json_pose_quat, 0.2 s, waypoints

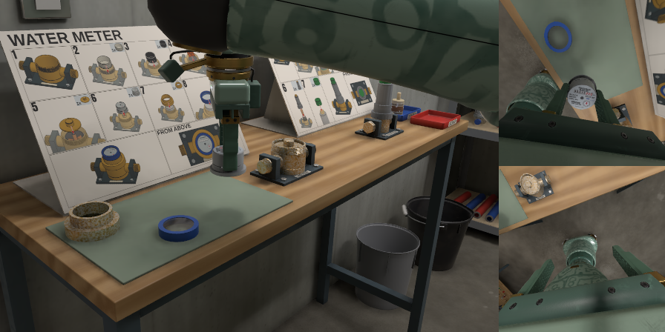R 398 -104 318, 0 0 -100, 0 -100 0, 110. L 549 251 90, 1 -1 -100, 83 -55 1, 47. Base. Camera 37 673 319, 69 -63 -35, -67 -74 2
{"right": {"position": [0.398, -0.104, 0.318], "rotation": [0.000, 1.000, 0.000, -0.001], "gripper": 0.110}, "left": {"position": [0.549, 0.251, 0.090], "rotation": [0.006, 0.881, 0.473, 0.004], "gripper": 0.047}, "base": [0.000, 0.000, 0.000]}

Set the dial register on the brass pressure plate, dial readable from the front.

{"right": {"position": [0.398, -0.105, 0.317]}, "left": {"position": [0.566, 0.210, 0.100], "rotation": [0.002, 0.922, 0.386, 0.004], "gripper": 0.043}}
